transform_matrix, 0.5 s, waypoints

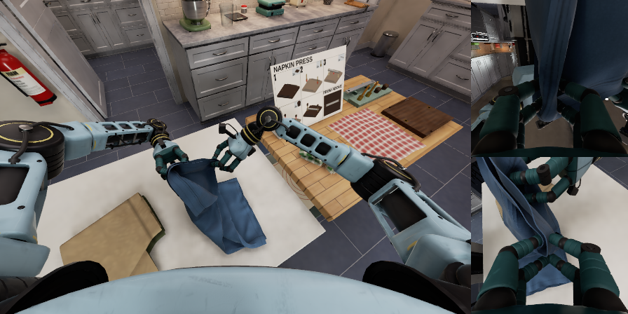R 410 59 182, -24 69 -68, 97 11 -23, 0, tips 19 -10 129, 19 6 127, -19 5 127, -19 -5 127. L 353 165 212, -82 -57 0, 57 -82 0, 0, tips 18 8 128, 19 -8 129, -19 -10 130, -19 6 128. Base. Head 0 54. Camera 127 1 621, 58 0 -81, 0 -100 0
right matrix: 0.082 0.967 -0.241 0.410 0.715 0.111 0.690 0.059 0.694 -0.229 -0.683 0.182; gripper: 0.000; thumb: 0.019 -0.010 0.129; index: 0.019 0.006 0.127; middle: -0.019 0.005 0.127; ring: -0.019 -0.005 0.127
left matrix: -0.002 0.573 -0.820 0.353 0.004 -0.820 -0.573 0.165 -1.000 -0.004 -0.001 0.212; gripper: 0.000; thumb: 0.018 0.008 0.128; index: 0.019 -0.008 0.129; middle: -0.019 -0.010 0.130; ring: -0.019 0.006 0.128
base: 0.000 0.000 0.000
head: 0.000 0.949

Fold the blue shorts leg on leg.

right matrix: 0.229 0.952 -0.201 0.390 0.766 -0.049 0.641 0.049 0.601 -0.301 -0.740 0.197; thumb: 0.019 0.011 0.118; index: 0.019 -0.020 0.110; middle: -0.019 -0.021 0.109; ring: -0.019 0.021 0.109
left matrix: 0.003 0.615 -0.788 0.353 0.003 -0.788 -0.615 0.167 -1.000 -0.001 -0.004 0.212; thumb: 0.018 -0.010 0.118; index: 0.019 0.021 0.109; middle: -0.019 0.022 0.108; ring: -0.019 -0.021 0.110
head: -0.002 0.948
